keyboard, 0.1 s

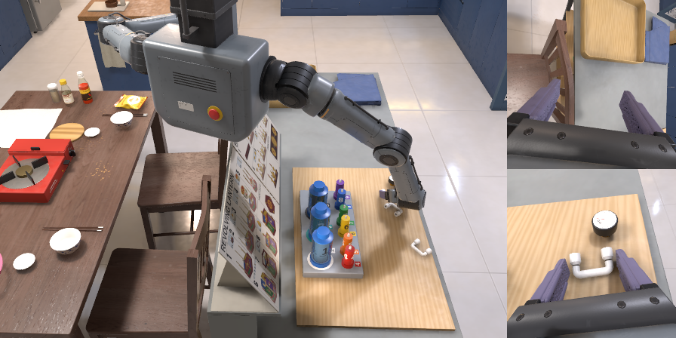R 516 1272 1323, -10 62 78, 99 0 12, 74. L -181 975 1875, 41 83 38, 91 -36 -21, 94. Base. Camera 1304, -2 65 76, 100 2 0

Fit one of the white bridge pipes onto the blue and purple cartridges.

R> x14
